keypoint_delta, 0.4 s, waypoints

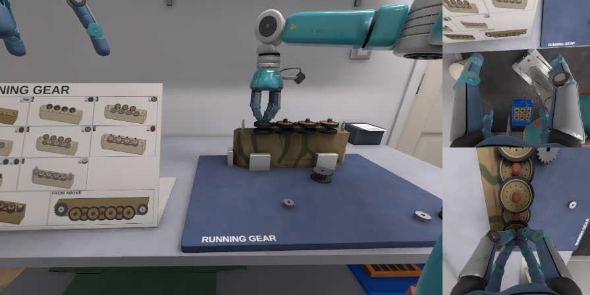R 118 107 510, -1 100 -1, -69 -2 -73, 6, tips 0 -9 123, 10 0 122, 0 10 123, -10 0 123. L -193 -35 190, 0 100 0, 73 0 68, 126, tips 0 73 123, 73 0 123, 0 -73 123, -73 0 123. Base. Head -43 21. Camera 1077, 0 36 93, 100 0 0

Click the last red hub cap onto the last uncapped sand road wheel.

R501509500495500495503500503t500516491i479500486m500477485r522500485 L500500500 B500500500
